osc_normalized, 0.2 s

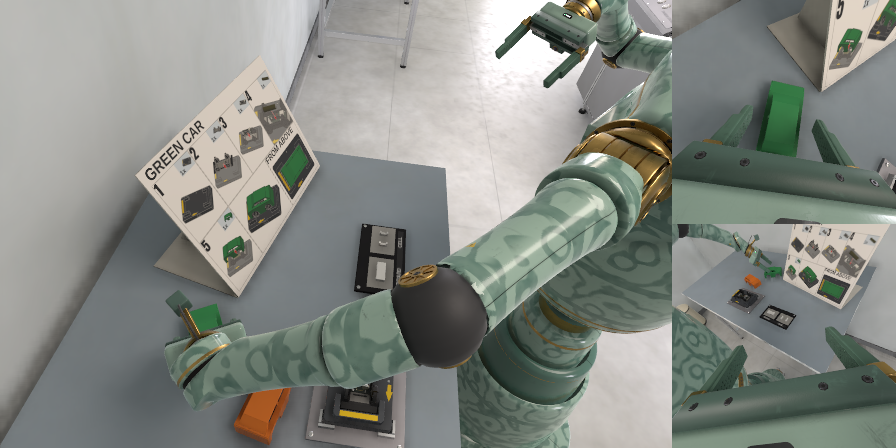R 330 -41 334, 12 81 -57, 99 -14 0, 110. L 375 678 61, 62 -22 -75, -33 -94 0, 84. Base. Camera 2 781 746, 46 -48 -75, -67 -74 6

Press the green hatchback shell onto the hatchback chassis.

[0.000, 0.000, 0.000, 0.000, 0.000, 0.000, -1.00, 0.041, -0.012, -0.082, 0.000, 0.000, 0.000, -0.52, 0.000, 0.000, 0.000]
